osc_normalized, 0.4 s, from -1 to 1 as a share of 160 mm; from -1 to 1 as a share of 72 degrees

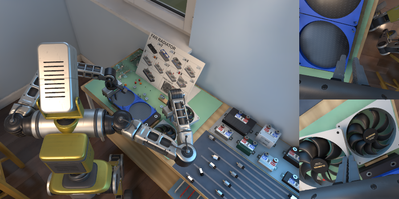R 197 -469 878, 0 0 -100, -48 88 0, 2. L 345 -144 874, 1 0 -100, -70 71 0, 16. Base. Camera -491 -323 1938, 62 -2 -79, -3 -100 0

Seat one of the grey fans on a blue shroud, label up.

[0.317, 0.579, 0.218, -0.003, 0.001, -0.424, 0.99, 0.188, 0.158, 0.129, -0.001, 0.003, 0.271, 0.59, 0.000, 0.000, 0.000]
